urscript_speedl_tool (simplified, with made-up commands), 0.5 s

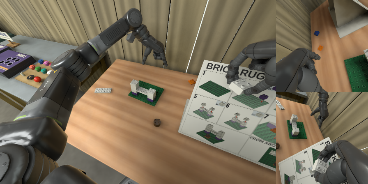R 236 223 197, 0 100 0, -29 0 96, 27, tips 15 26 124, 24 67 126, 6 68 125, -10 43 56, -22 42 51. L 59 369 501, 0 100 0, -98 0 22, 72, tips 15 12 123, 16 -106 124, 6 -43 74, -10 -40 66, -21 -39 59. Base. Camera 502, -6 76 65, 100 8 0

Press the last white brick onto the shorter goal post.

right: speedl(in_tool([0.128, 0.054, 0.086, -0.01, 0.00, 0.73]), a=5)
right: rq_move(223)
right: set_thumb([0.004, 0.000, 0.000])
right: set_index([0.000, 0.000, 0.000])
right: set_middle([0.000, 0.000, 0.000])
right: set_ring([0.000, 0.000, 0.000])
right: set_little([0.000, 0.000, 0.000])
left: speedl(in_tool([0.000, 0.001, 0.000, 0.00, 0.00, 0.00]), a=5)
left: rq_move(65)
left: set_thumb([0.000, 0.000, 0.000])
left: set_index([0.000, 0.000, 0.000])
left: set_middle([0.000, 0.000, 0.000])
left: set_ring([0.000, 0.000, 0.000])
left: set_little([0.000, 0.000, 0.000])
set_base([0.000, 0.000, 0.000])
